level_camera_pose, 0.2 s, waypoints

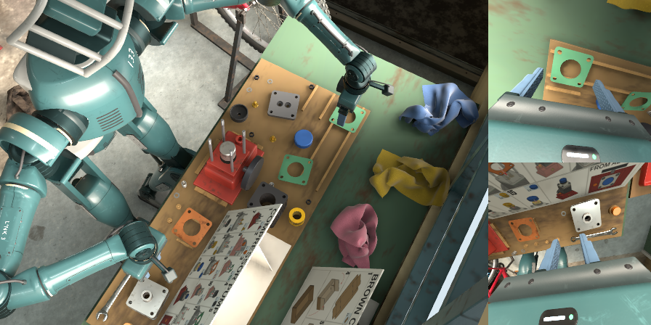R -232 1522 410, 0 100 1, -49 1 -87, 38. L 281 1623 885, 0 100 0, -48 0 -88, 96. Base. Camera 1696, -1 91 40, 100 1 0
R442881352500600501451501413038 L570906471500600500452500412096 B500500500

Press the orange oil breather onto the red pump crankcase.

R430896330500600500452500413038 L570906472500600500452500412096
